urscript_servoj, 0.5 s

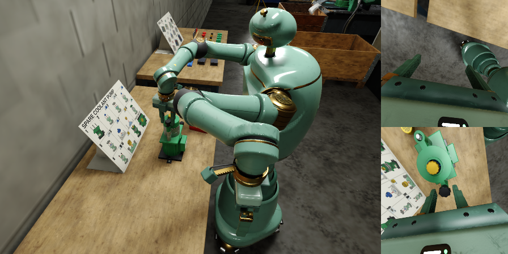R joints 109 -10 -100 67 -106 100 -31, 471 110 242, 0 0 -100, -97 26 0, 39. L joints 111 14 68 109 25 129 5, 205 580 360, 0 0 -100, 0 -100 0, 110. Torso joints 318. Base. Camera 299 899 853, 7 -78 -63, -99 -10 2
servoj([1.9111, -0.1715, -1.7458, 1.1614, -1.8443, 1.7540, -0.5490]) # right
rq_move(166) # right
servoj([1.9335, 0.2460, 1.1864, 1.9099, 0.4313, 2.2586, 0.0921]) # left
rq_move(0) # left
set_torso([0.318])
set_base([0.000, 0.000, 0.0000])

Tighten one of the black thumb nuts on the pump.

servoj([1.9380, -0.1779, -1.7882, 1.1597, -1.7795, 1.7141, -1.7290]) # right
servoj([1.9306, 0.2459, 1.1880, 1.9105, 0.4336, 2.2584, 0.0925]) # left
set_base([0.000, 0.000, 0.0002])
